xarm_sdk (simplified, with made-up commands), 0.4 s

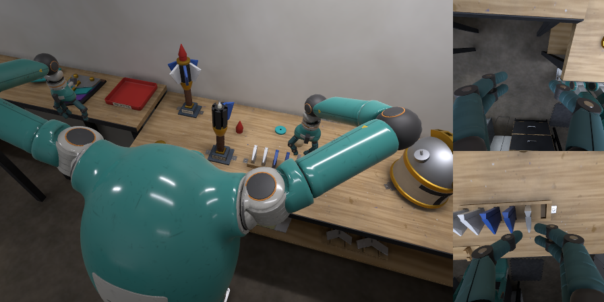R 443 -326 140, -1 0 -100, 0 -100 0, 19, tips 0 -18 145, 12 17 147, -12 18 147. L 333 574 198, 1 0 -100, 0 -100 0, 68, tips 0 43 146, 12 -42 147, -12 -42 147. Base. Camera -277 -239 948, 62 18 -77, 28 -96 0
right.set_servo_cartesian([442.9, -325.6, 140.5, 179.8, 0.6, 0.3])
right.set_gripper_position(127)
right.move_thumb(0.0, -18.5, 145.4)
right.move_index(11.5, 17.4, 146.7)
right.move_middle(-11.5, 17.5, 146.9)
left.set_servo_cartesian([332.9, 573.7, 197.6, -179.8, -0.7, 0.1])
left.set_gripper_position(457)
left.move_thumb(0.0, 43.0, 145.9)
left.move_index(11.5, -41.9, 146.6)
left.move_middle(-11.5, -41.9, 146.6)
base.move(0.0, 0.0, 0.0)

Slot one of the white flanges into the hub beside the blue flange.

right.set_servo_cartesian([443.1, -325.6, 131.3, 179.8, 0.7, 0.2])
right.set_gripper_position(124)
right.move_thumb(0.0, -18.9, 145.4)
right.move_index(11.5, 17.5, 146.7)
right.move_middle(-11.5, 18.1, 146.9)
left.set_servo_cartesian([332.9, 573.9, 197.4, -179.8, -0.7, 0.1])
left.set_gripper_position(455)
left.move_thumb(0.0, 43.3, 145.9)
left.move_index(11.5, -42.3, 147.0)
left.move_middle(-11.5, -42.3, 147.0)
base.move(-0.2, -0.1, 0.0)
